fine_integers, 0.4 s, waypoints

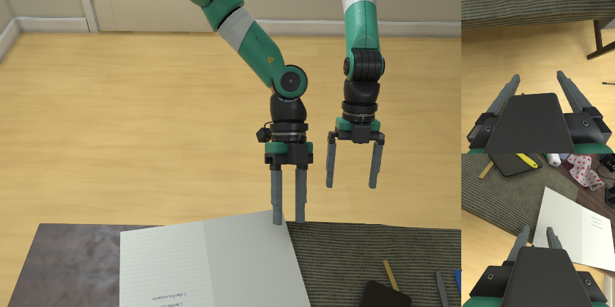R 368 52 37, 72 2 -70, 30 -91 29, 36. L 238 200 -19, 48 0 -88, 0 -100 0, 80. Camera 808 -45 687, -68 -1 -74, -2 100 0
36832,5247,3655,26972,6018,11504,3639,23802,19964,-1880,-30435,2,-7786,8000

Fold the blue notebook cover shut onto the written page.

37032,3652,2321,27009,6041,11462,3639,23781,19941,-1915,-30445,6,-7777,8000
